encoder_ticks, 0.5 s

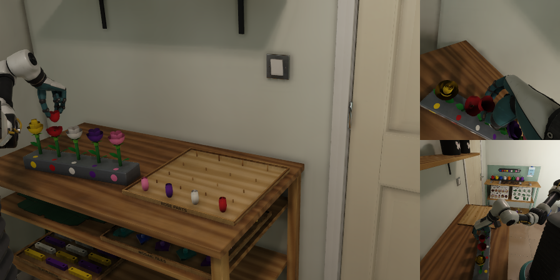R joints 63 -15 54 -30 -86 33, 690 -141 228, -1 -1 -100, 88 -47 0, 33, tips 15 21 124, 24 69 126, 6 69 125, -10 41 60, -22 40 54. Torso joints 380. Base. Camera -880 -610 693, 93 -5 -37, -7 -100 -5
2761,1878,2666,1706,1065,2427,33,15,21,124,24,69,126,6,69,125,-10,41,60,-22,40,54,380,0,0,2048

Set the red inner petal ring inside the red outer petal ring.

2754,1868,2630,1695,1106,2453,18,15,26,124,23,66,125,6,67,124,-11,41,60,-21,40,54,380,0,0,2048
